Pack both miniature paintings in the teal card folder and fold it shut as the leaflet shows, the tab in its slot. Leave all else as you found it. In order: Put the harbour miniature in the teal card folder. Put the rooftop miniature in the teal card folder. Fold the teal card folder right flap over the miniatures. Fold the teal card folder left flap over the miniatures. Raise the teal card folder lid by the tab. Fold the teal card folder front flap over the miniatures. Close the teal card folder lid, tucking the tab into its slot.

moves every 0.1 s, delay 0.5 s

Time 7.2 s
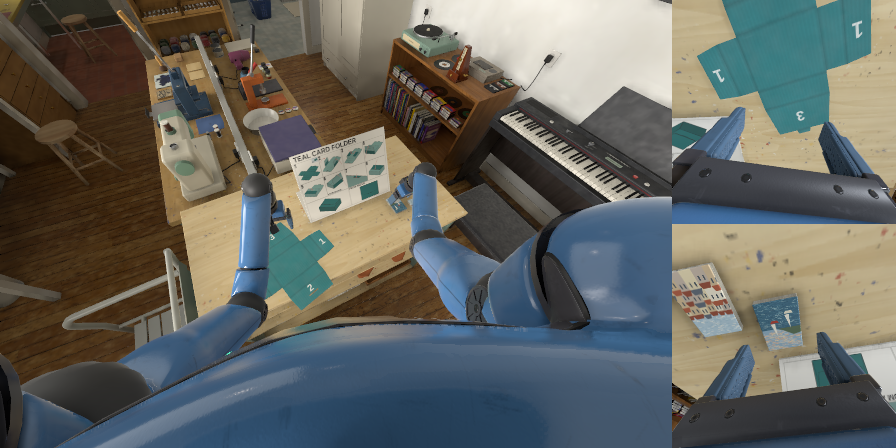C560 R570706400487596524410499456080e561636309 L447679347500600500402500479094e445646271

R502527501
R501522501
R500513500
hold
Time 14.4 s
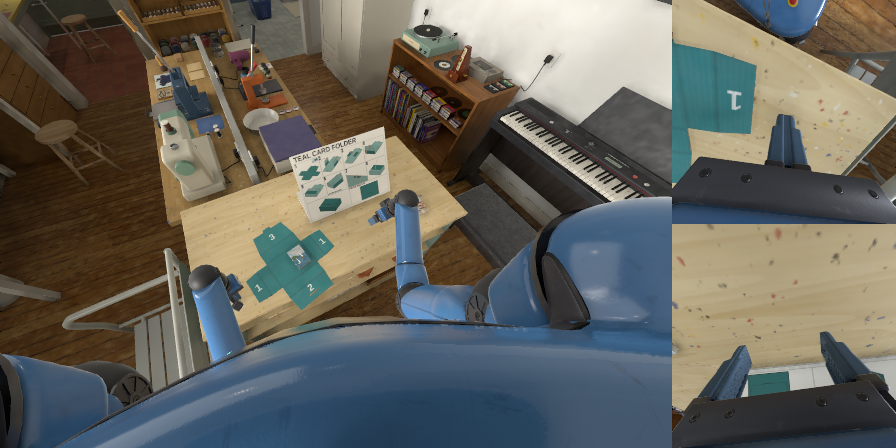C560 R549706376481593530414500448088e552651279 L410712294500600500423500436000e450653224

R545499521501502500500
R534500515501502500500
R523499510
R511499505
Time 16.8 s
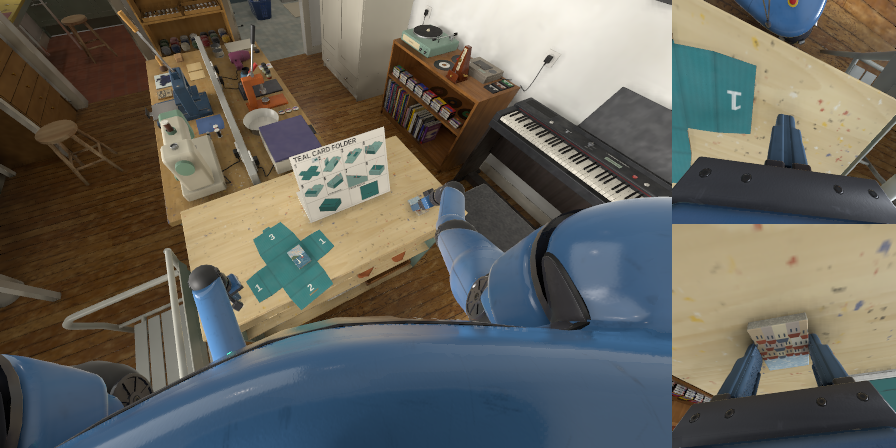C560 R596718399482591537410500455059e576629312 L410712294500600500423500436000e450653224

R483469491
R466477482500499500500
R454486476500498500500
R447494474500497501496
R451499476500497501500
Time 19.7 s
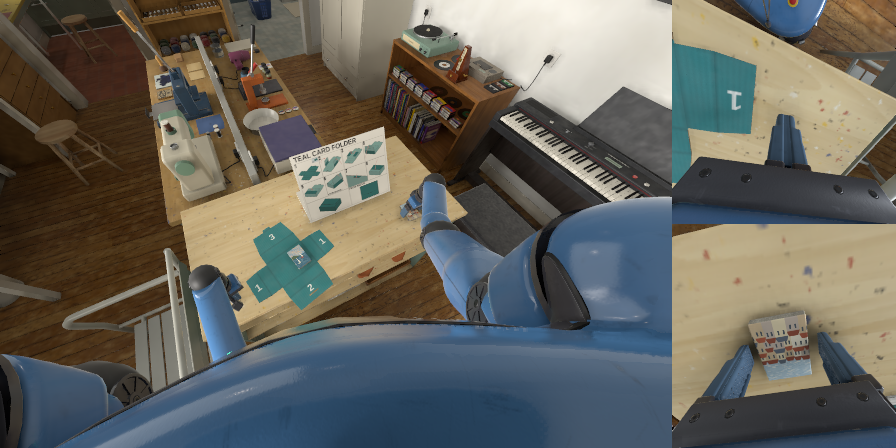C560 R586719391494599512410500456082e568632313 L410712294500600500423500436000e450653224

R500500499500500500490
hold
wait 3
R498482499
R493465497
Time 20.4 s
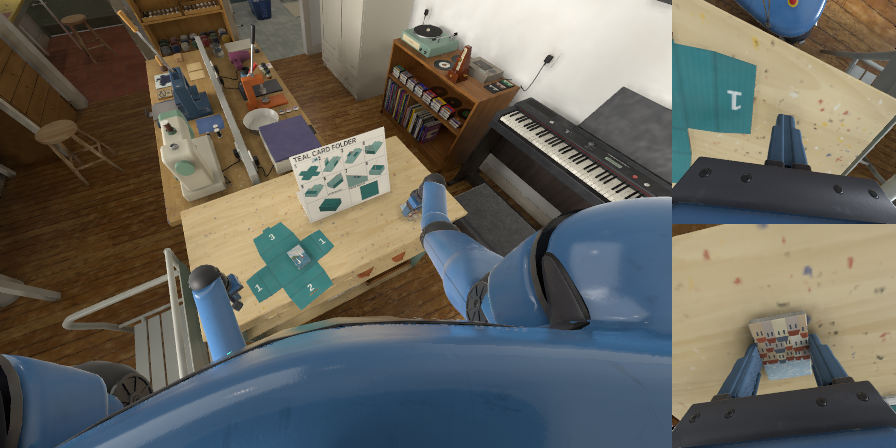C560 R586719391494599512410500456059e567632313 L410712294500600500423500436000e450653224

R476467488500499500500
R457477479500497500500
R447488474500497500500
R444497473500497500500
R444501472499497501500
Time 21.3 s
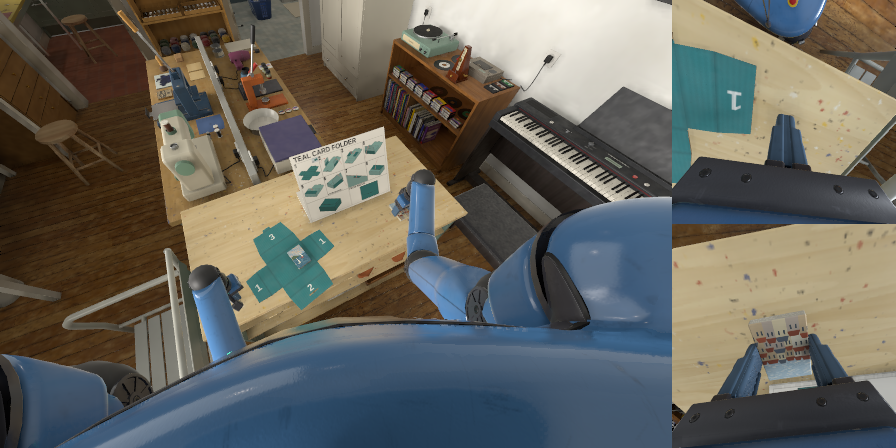C560 R567705382494599513412501453059e558644298 L410712294500600500423500436000e450653224

R443500472500497501500
R443500473500497501500
R444501473500497501500
R444501472499497501500
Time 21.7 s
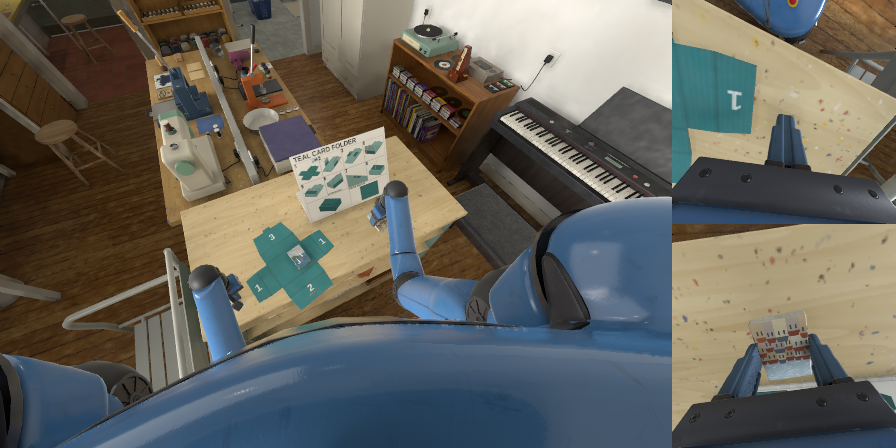C560 R542706369494599512414501449059e549650284 L410712294500600500423500436000e449653224

R444500472499497501500
R444500472500497501500
R443500472
R443500473500497501500
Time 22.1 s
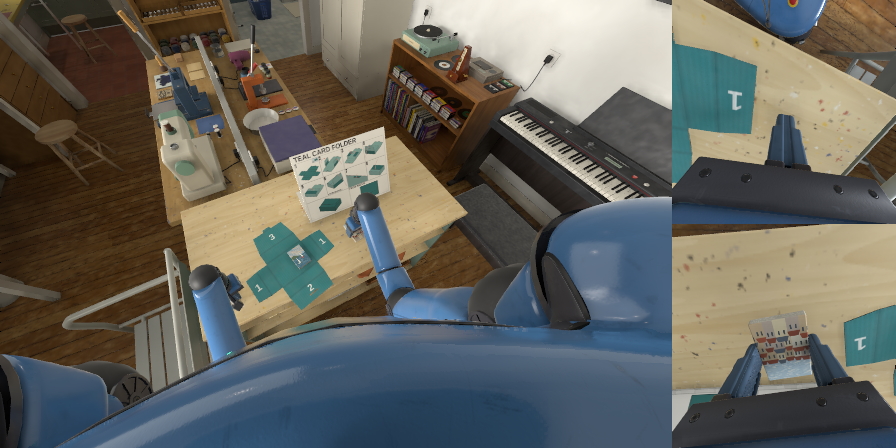C560 R517706357493599512416501445059e545652275 L410712294500600500423500436000e450653224

R444500473
R443500473499497501500 L500500501
R443500472499497500500
R444502473500497500500 L500499500
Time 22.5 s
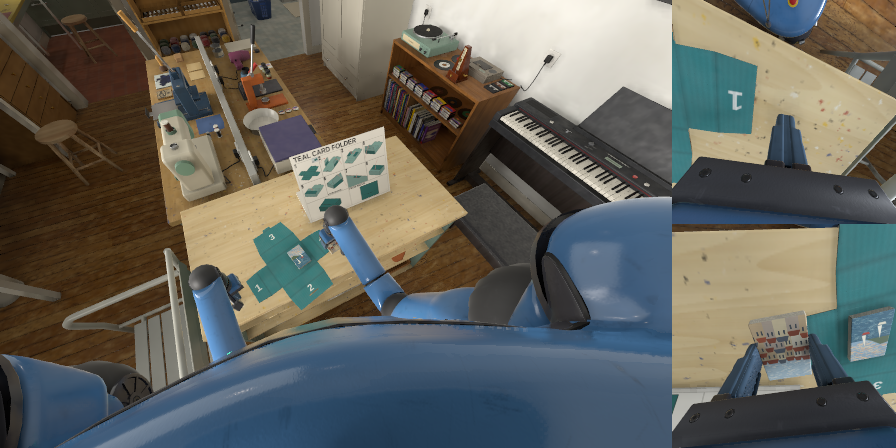C560 R492706345493599512419501442059e541652271 L410712294500600500423500436000e450653224

R449506475500497501500
R464515482
R481522491500499501500
R493516497
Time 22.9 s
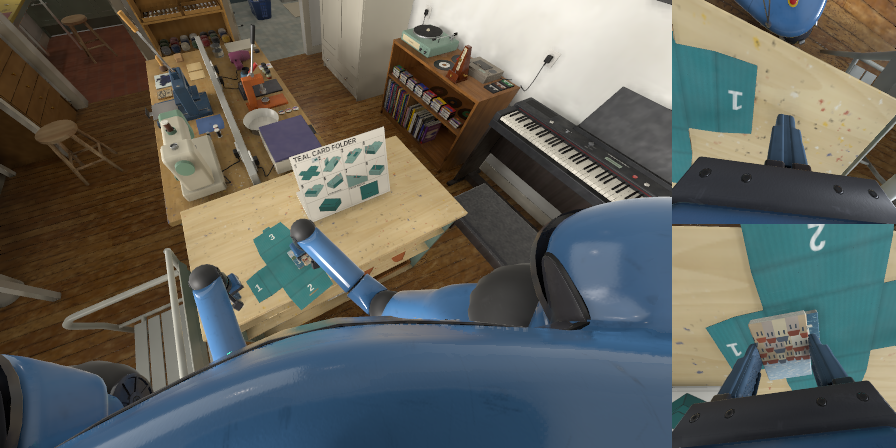C560 R467706333492599511421500439059e533651272 L410712294500600500423500436000e449653224

hold
R500500500
hold
L500500500
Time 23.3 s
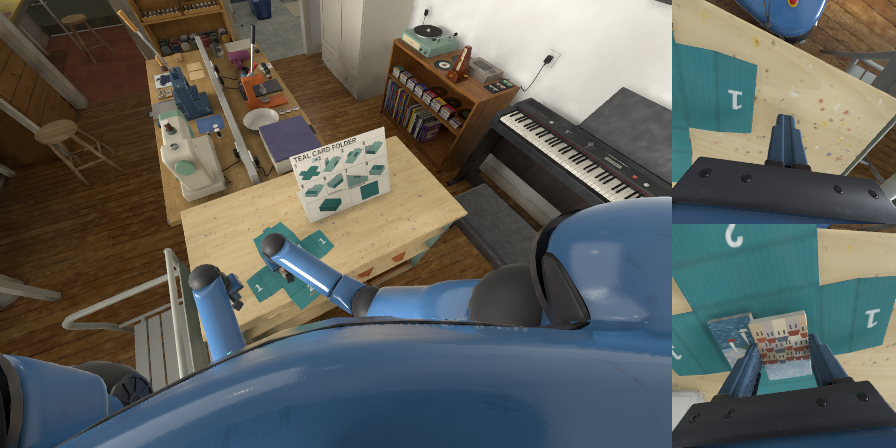C560 R450710324492599511423501436059e522648274 L410712294500600500423500436000e450653224

R499504500
R499508500
R500509500
R500508500500500500510
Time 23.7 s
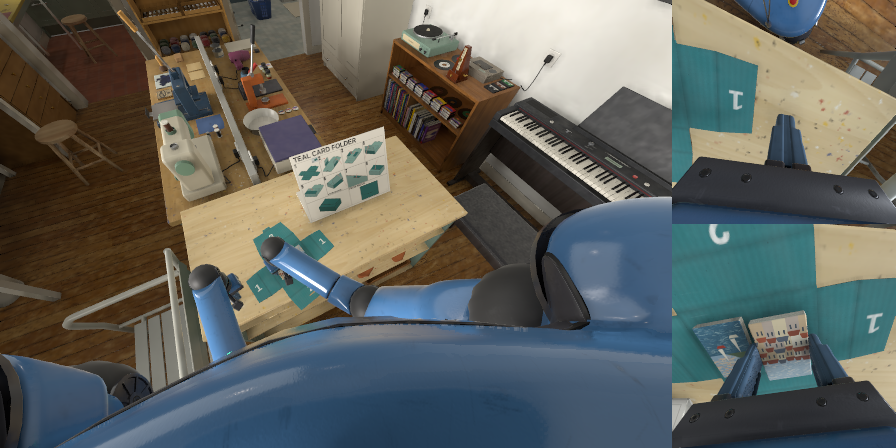C560 R448714323491599511423500436059e520647274 L410712294500600500423500436000e449653224

R500505499500500500509
hold
R500500500
hold
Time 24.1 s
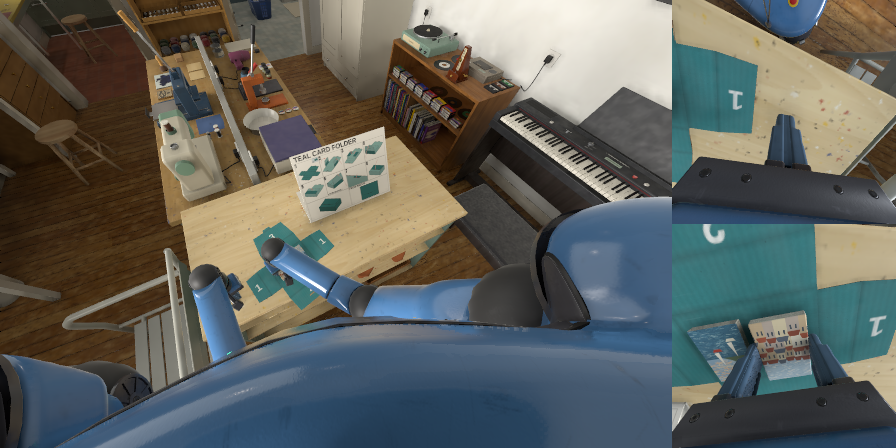C560 R448717323491599511423500436059e520647275 L410712294500600500423500436000e450653224

hold
hold
hold
R503483502 L501501501
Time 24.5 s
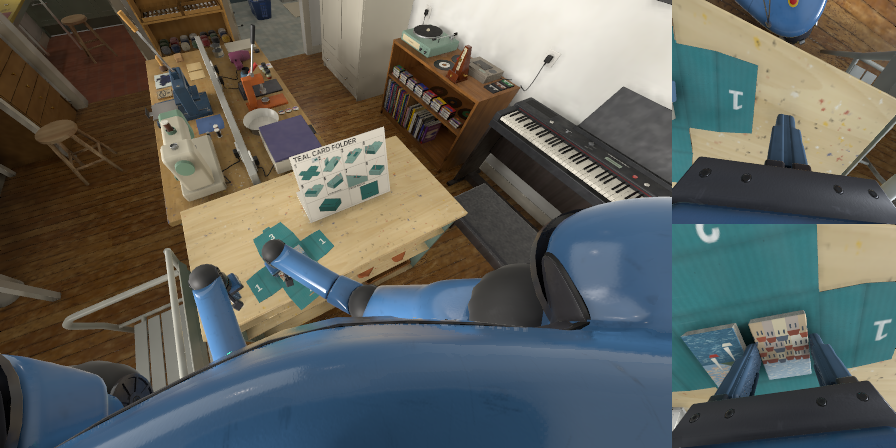C560 R448719323491599511423500436068e520647275 L410712294500600500423500436000e450653224

R508469506 L503502502
R523476518498500499500 L504503503
R539490529496500497460 L505503503
R546499535496500497460 L505503504
R547503537497500497460 L505504505
R548504536497500497500 L504504504
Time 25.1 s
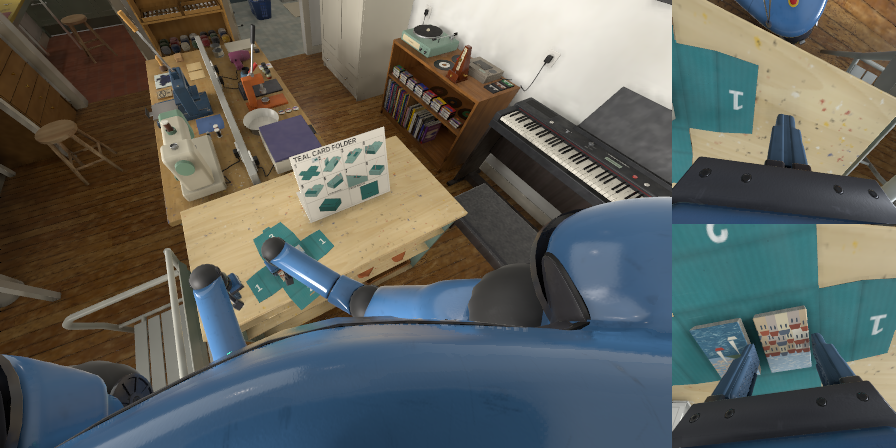C560 R448716323491599511423500436068e521647275 L410712294500600500423500436000e450653224

R547503536497500497500 L503504503
R546504535497500496460 L503503503
R544506534497500496461 L504502503
R535511527 L503502502499500500500
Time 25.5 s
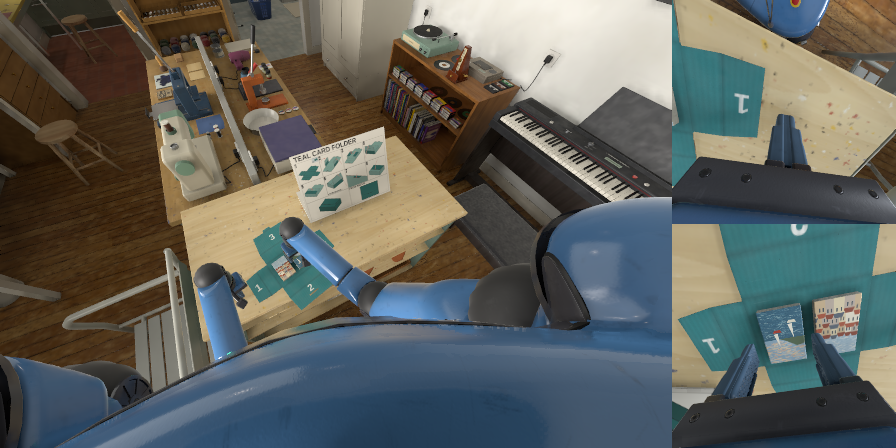C560 R463709335494600507423499436068e526648278 L412713296500600500423500436000e449653225

R523514519 L502502502
R512509510
hold
hold
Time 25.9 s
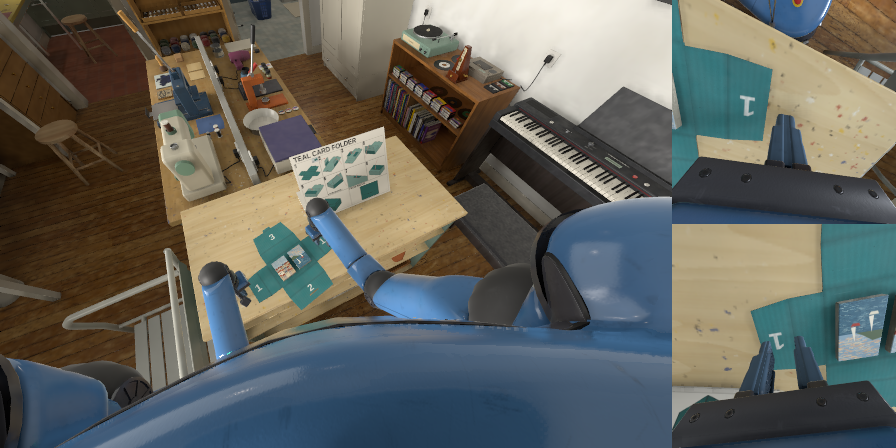C560 R486712353499600501423499436028e530647285 L414715298500600500423500436000e448653225

R499500499
hold
hold
hold
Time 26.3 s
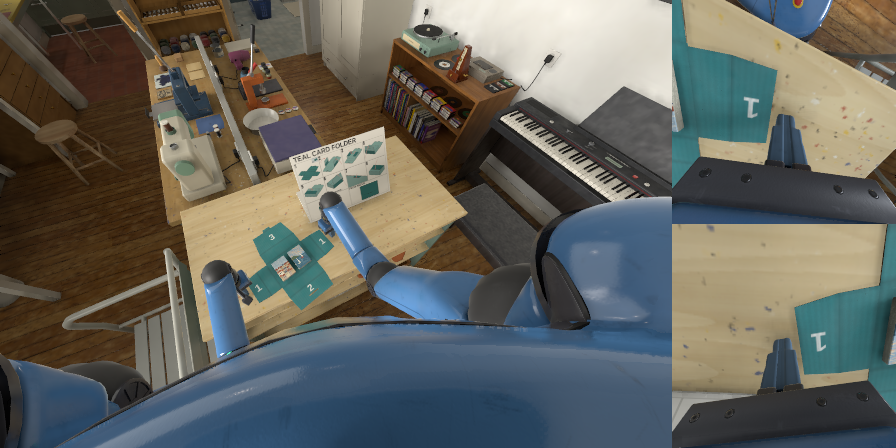C560 R495716360500600499423499436000e532646290 L415716298500600499423499436000e448653226

R499506499 L502506501
R498512497 L504512502501500499500
R496511497 L504511503
R496507497 L504507503
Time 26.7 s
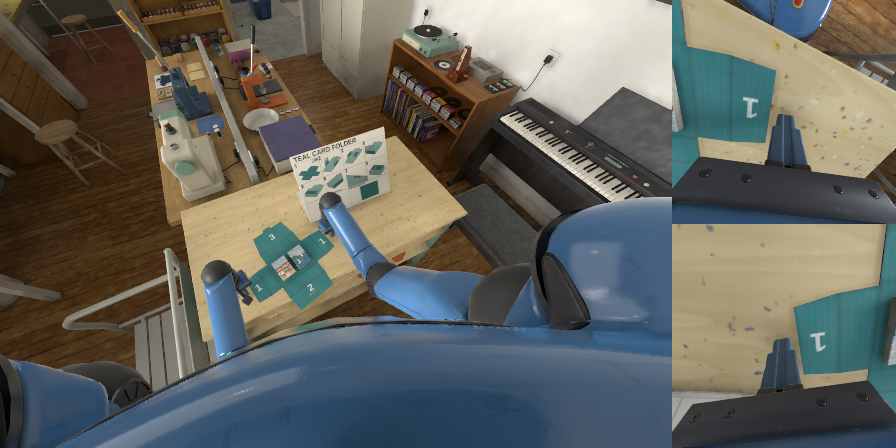C560 R495716360500600500423500436000e532646290 L415716298500600499423499436000e448653226

R496502497 L504503503
R497500496 L504500503
R498499498 L503499502
R498498499 L502497502
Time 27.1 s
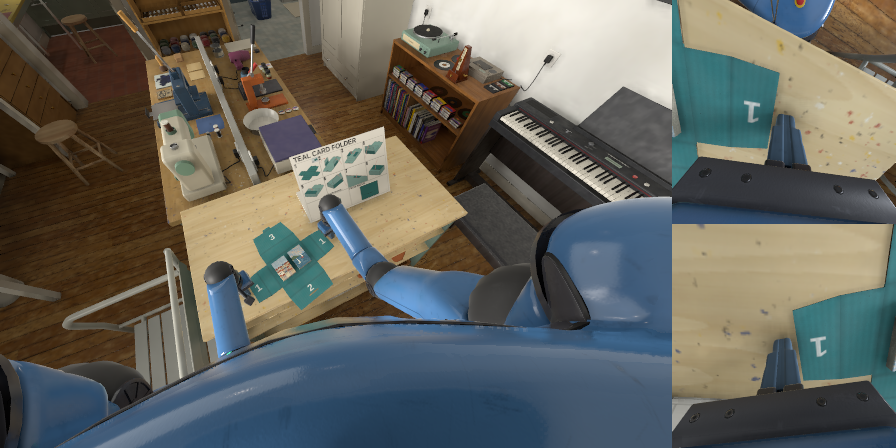C560 R494719359500600500423500436000e532645290 L416719299501600500423500436000e448653226

R498494499 L502494502
R498491498 L502491501
R497489497 L503489502
R497487496 L504487502
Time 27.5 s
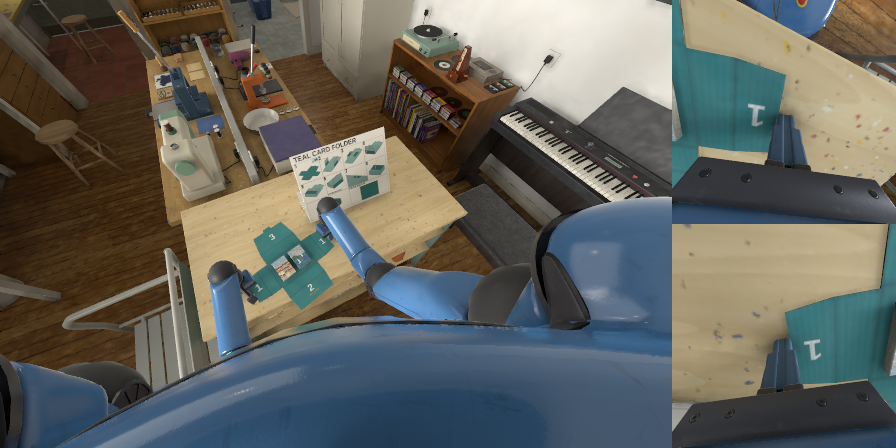C560 R493720358500600500423500436000e531646290 L417720300500600500423500436000e447654227

R495487495 L505486504
R494488495 L506487505
R494490494 L506489506
R495493495 L505492505
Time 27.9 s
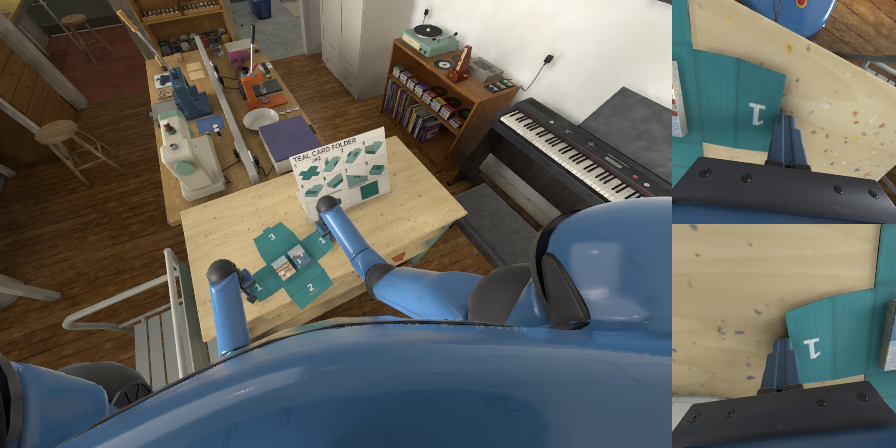C560 R493718358500600500423501436000e531646289 L417718300500600500423500436000e447653226

R499501499 L500501500
R504509504 L495509496
R508513507 L492513493
R509512507 L492511493
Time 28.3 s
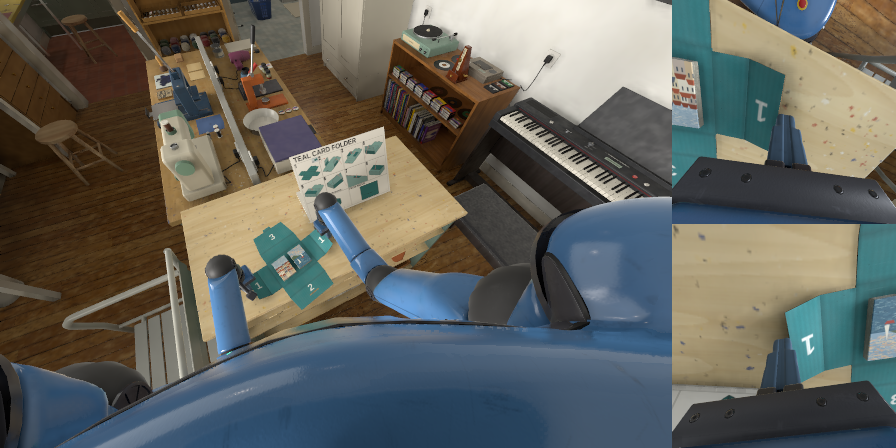C560 R491712357500600501423501436000e531646288 L419712302500600500423500436000e447654227

R508507503 L493500497
R507502498 L495490503500499500540
R507501496 L501491513501499499540
R506501495 L508497522502500498540
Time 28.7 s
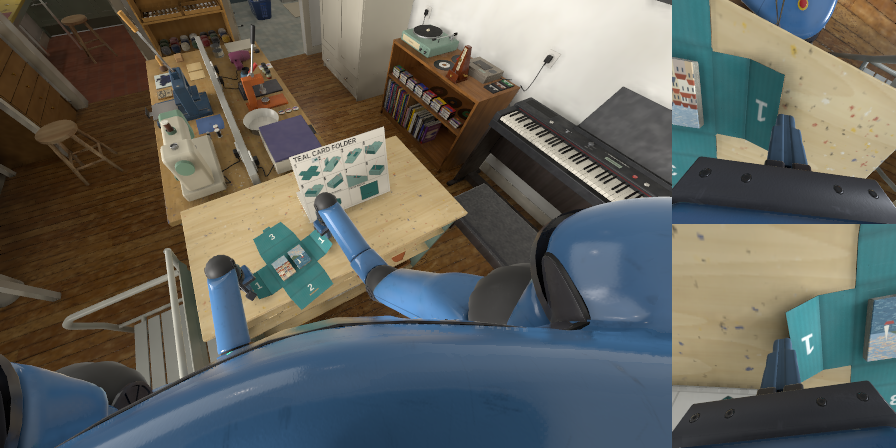C560 R492713357500600500423500436000e531646288 L418713301501600500423500436000e447654227

R505500496 L511499524502501498540
R504500498 L510500521502500498540
R503501498 L506500512501500498536
hold
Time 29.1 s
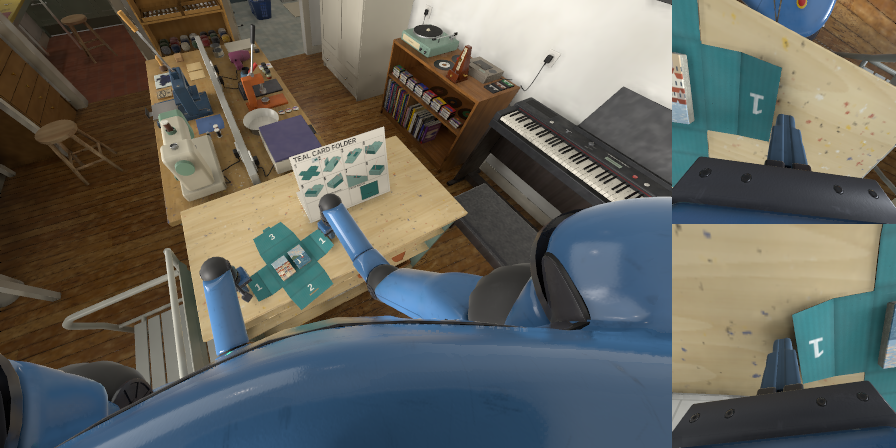C560 R495716358500600500423500436000e533646288 L416713301501600501424501435000e447654227

hold
R500499500
hold
hold
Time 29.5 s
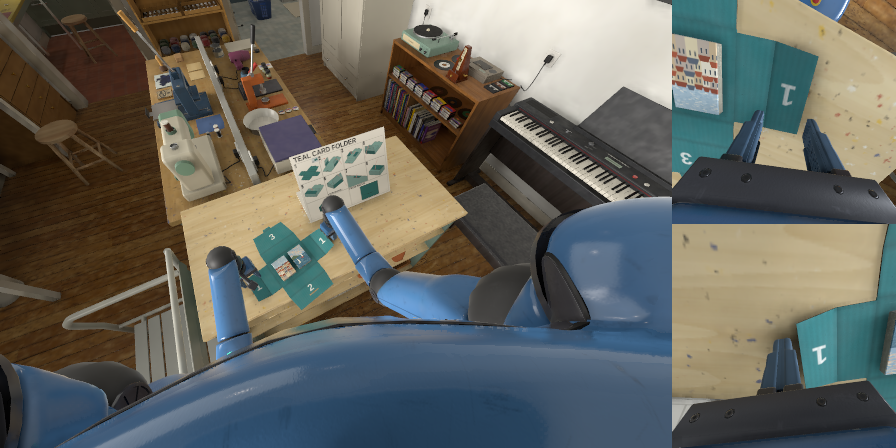C560 R497716356500600500423500436000e534647286 L419713310504600503424505436051e445654233

R499503500 L500510501500500501500
R499506499500501500500 L501519502
R498508498 L502516503
R496507497 L503509503
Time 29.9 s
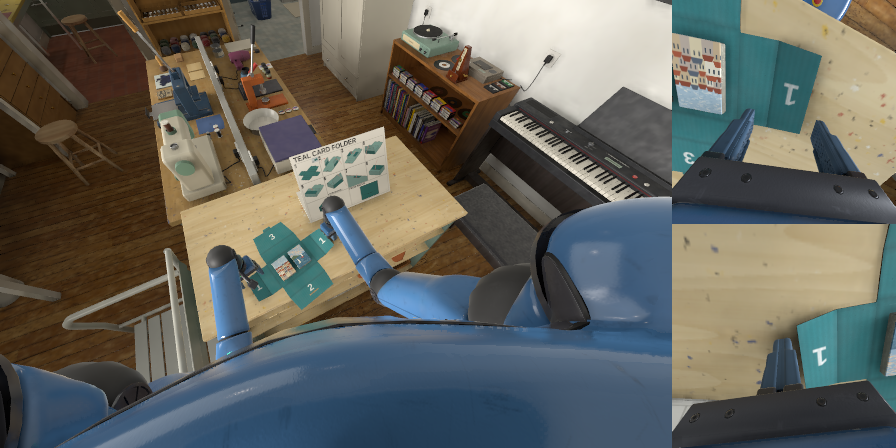C560 R497716356500600500423500436000e534648286 L420712311505600503423506436073e444654234

R495504496 L504504503
R496500496 L504501503
R497496497 L504496502
R497492498 L503492502
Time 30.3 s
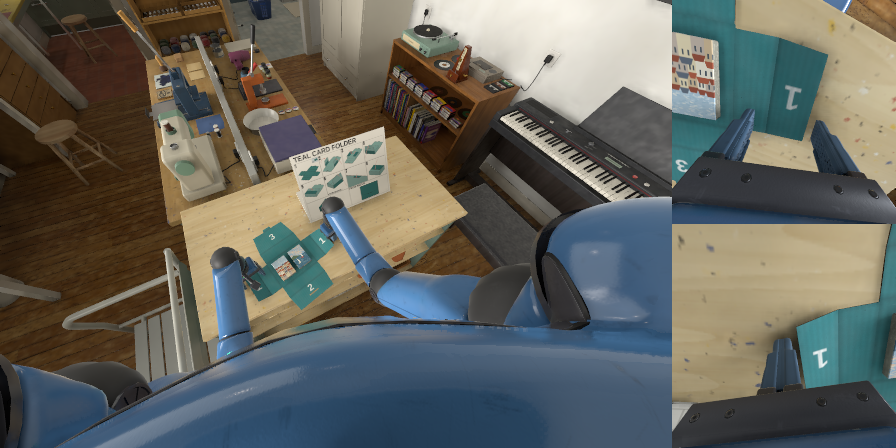C560 R497718356500600500423500437000e534647286 L420718311504600503423505436073e444654234

R497490497 L503490502500500501500
R496488496 L504489504499500502500
R493486494500500500500 L508487506498500502500
R489485492 L511485509498500502500
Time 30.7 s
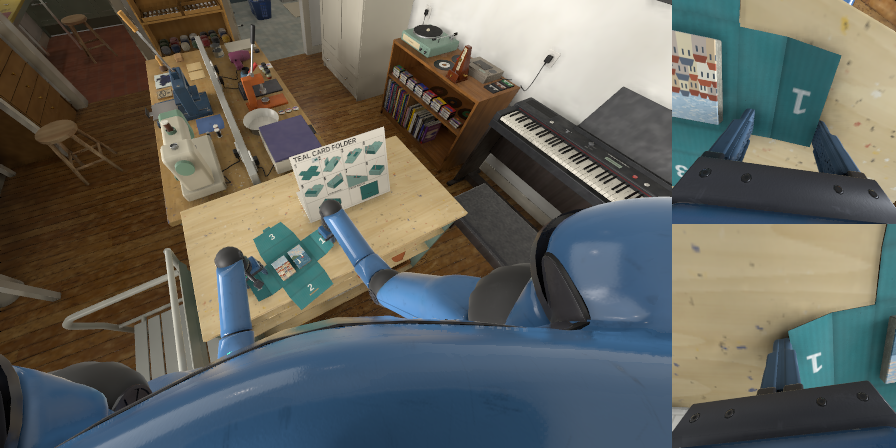C560 R495719354500600500423500437000e534647286 L422719313504600503423505436073e444654235

R487485489 L513484511
R485484488 L515484512501500499500
R483484486498500502500 L517483514502500498500
R480485483495500505500 L520483517502500497500
